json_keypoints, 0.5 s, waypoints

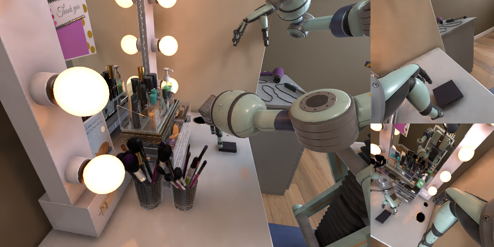R 429 -295 396, -1 0 -100, 100 0 -1, 96, tips 15 -12 123, 21 106 124, 4 106 125, -13 107 122. L 513 -131 41, -18 0 -98, 0 100 0, 47, tips 15 -5 124, 15 -89 125, 6 -44 75, -10 -40 66. Camera 553 539 482, 14 -86 -49, -99 -16 1
{"right": {"points": [429.9, -294.9, 515.7, 371.3, -295.5, 396.0, 487.3, -295.3, 395.4], "thumb": [14.9, -12.0, 123.1], "index": [21.1, 105.6, 124.2], "middle": [3.9, 106.3, 125.3], "ring": [-12.6, 106.7, 121.6]}, "left": {"points": [533.8, -130.9, 159.1, 512.7, -97.6, 41.0, 512.4, -164.1, 41.0], "thumb": [15.5, -4.7, 124.5], "index": [15.3, -88.8, 125.3], "middle": [6.1, -43.6, 74.7], "ring": [-10.3, -40.4, 65.9]}}

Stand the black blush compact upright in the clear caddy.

{"right": {"points": [429.7, -295.0, 515.6, 371.3, -295.5, 395.8, 487.3, -295.4, 395.4]}, "left": {"points": [530.9, -127.4, 128.1, 510.9, -93.7, 9.7, 510.6, -161.7, 9.9], "thumb": [15.4, -3.7, 124.2], "index": [15.3, -90.0, 125.1], "middle": [6.1, -43.7, 73.8], "ring": [-10.6, -40.4, 66.3]}}
